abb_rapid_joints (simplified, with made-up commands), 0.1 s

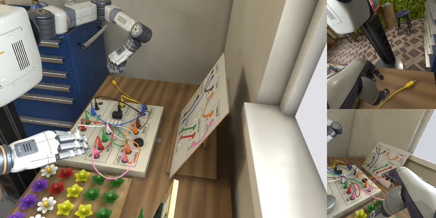R joints 15 64 -7 120 108 -51 -15, 463 -207 188, 4 56 -82, 67 60 44, 96, tips 15 -12 123, 21 106 124, 4 106 125, -13 107 122, -28 104 102. L joints 78 82 -85 113 121 -102 -95, 303 367 106, -17 14 -98, 69 73 -2, 14, tips 15 -27 124, 15 -67 125, 7 -43 74, -10 -40 66, -21 -39 59. Torso joints 617. Base. Camera 850 -546 661, -26 76 -60, 94 34 2
T_ROB_R: MoveAbsJ [14.5,64.4,-7.3,119.6,108.1,-51.5,-15.0], v10, fine, tool0;
T_ROB_R: g_MoveTo 96.0;
T_ROB_R: Set_thumb [14.9,-12.1,123.1];
T_ROB_R: Set_index [21.1,105.7,124.2];
T_ROB_R: Set_middle [4.0,106.4,125.3];
T_ROB_R: Set_ring [-12.5,106.7,121.6];
T_ROB_R: Set_little [-28.1,104.4,102.2];
T_ROB_L: MoveAbsJ [78.1,81.6,-85.2,113.4,121.3,-102.3,-95.2], v10, fine, tool0;
T_ROB_L: g_MoveTo 13.6;
T_ROB_L: Set_thumb [15.2,-26.7,124.1];
T_ROB_L: Set_index [15.2,-67.4,125.4];
T_ROB_L: Set_middle [6.5,-43.3,74.3];
T_ROB_L: Set_ring [-9.8,-39.9,66.1];
T_ROB_L: Set_little [-21.2,-38.7,59.4];
Set_torso [617.1];
Set_base [0.0,0.0,0.0];

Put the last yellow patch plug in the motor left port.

T_ROB_R: MoveAbsJ [14.5,64.5,-7.2,119.6,108.2,-51.5,-15.0], v10, fine, tool0;
T_ROB_R: Set_thumb [14.9,-12.0,123.1];
T_ROB_R: Set_index [21.1,105.6,124.2];
T_ROB_R: Set_ring [-12.6,106.7,121.6];
T_ROB_L: MoveAbsJ [74.3,81.7,-87.9,111.8,117.2,-101.5,-92.9], v300, fine, tool0;
T_ROB_L: g_MoveTo 14.0;
T_ROB_L: Set_thumb [15.0,-26.1,124.1];
T_ROB_L: Set_index [14.7,-67.2,125.2];
T_ROB_L: Set_middle [6.4,-43.5,74.2];
T_ROB_L: Set_ring [-9.8,-39.9,66.2];
T_ROB_L: Set_little [-20.9,-38.7,59.4];
Set_base [0.0,-0.1,0.0];
